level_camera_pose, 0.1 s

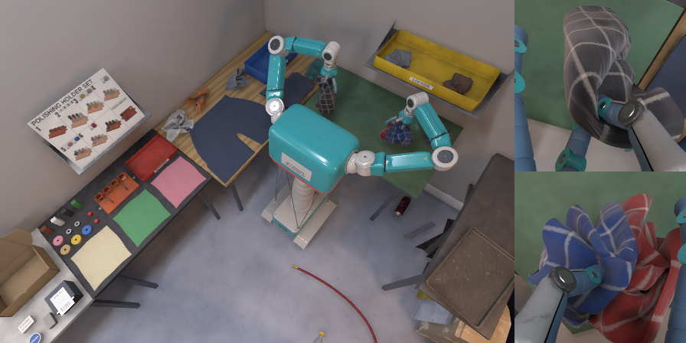R 658 1284 888, 2 100 6, 30 -6 95, 1, tips 0 -2 122, 76 0 122, 0 12 123, -84 0 118. L 293 1184 1126, 8 100 4, -90 9 -42, 0, tips 0 0 123, 75 0 122, 0 -8 128, -75 0 122. Base. Camera 2350, -7 89 45, 100 8 0
R664821472502600506530494595001t500500500i500500500m500500500r500500500 L573796532508600504410509458000t500500500i500500500m500500500r500500500 B500500500

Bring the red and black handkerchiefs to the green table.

R666826470502600505530495595000t500522482m500466471r499500500 L575797530508600505415509449000t500475479m500544462r499500500
